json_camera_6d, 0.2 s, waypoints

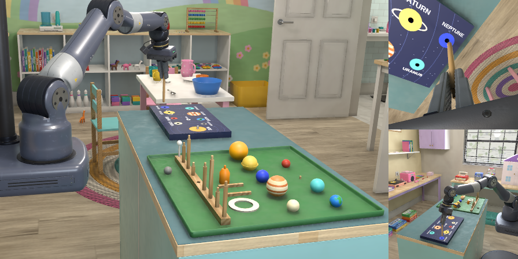R -121 -217 1990, 8 86 50, -90 -15 41, 9. Base. Camera 523, 3 -96 -29
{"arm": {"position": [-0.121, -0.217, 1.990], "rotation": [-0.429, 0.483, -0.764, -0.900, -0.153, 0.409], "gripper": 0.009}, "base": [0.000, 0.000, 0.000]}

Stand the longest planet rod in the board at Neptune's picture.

{"arm": {"position": [-0.121, -0.210, 1.992], "rotation": [-0.429, 0.484, -0.763, -0.900, -0.154, 0.409], "gripper": 0.000}, "base": [0.000, 0.000, 0.000]}
